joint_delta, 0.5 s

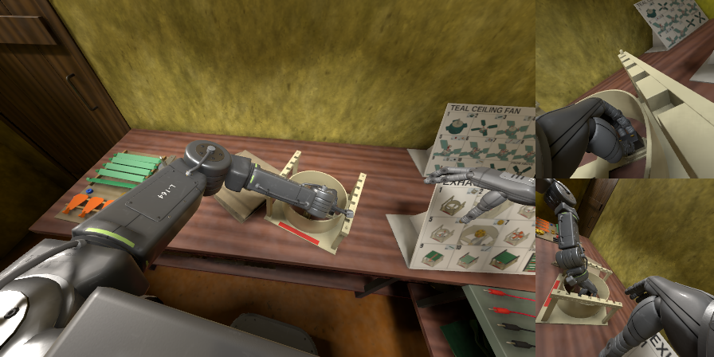R joints -12 85 18 116 115 -50 -24, 450 -302 1083, 11 29 -95, 71 65 27, 81, tips 13 -10 103, 18 89 104, 3 90 105, -11 90 102, -24 88 86. L joints 77 6 -112 84 29 -51 107, 533 -114 847, 4 -27 -96, -99 12 -8, 8, tips 9 -27 104, 20 -46 105, 5 -49 104, -9 -36 47, -18 -35 43. Torso joints 750. Base. Head 14 49. Camera 129 16 1417, 64 16 -75, 24 -97 0

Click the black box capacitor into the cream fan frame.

R500499500500499499500500 L484519507525429499543492t509460477i495520489m499520488r500500500l500500500 B500500500
